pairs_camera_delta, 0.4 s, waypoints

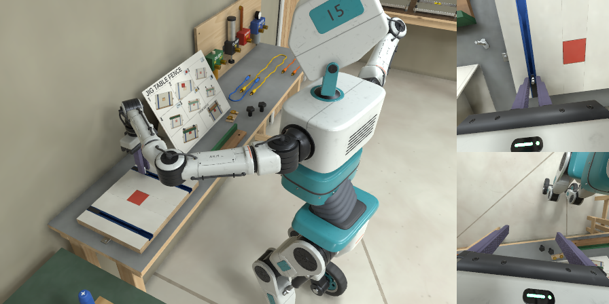R 363 -375 1514, 1 78 63, -69 46 -56, 128. L -312 60 1378, 1 78 63, -46 56 -69, 18. Base. Camera 965, 0 -77 -63

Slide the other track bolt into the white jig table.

R: position x=-1 y=+0 z=+0 rotation rx=+0.3 ry=+0.0 rz=+0.2 | L: position x=+6 y=-29 z=-19 grip=+24 | base forward=+0 left=+0 turn_left=+0.0
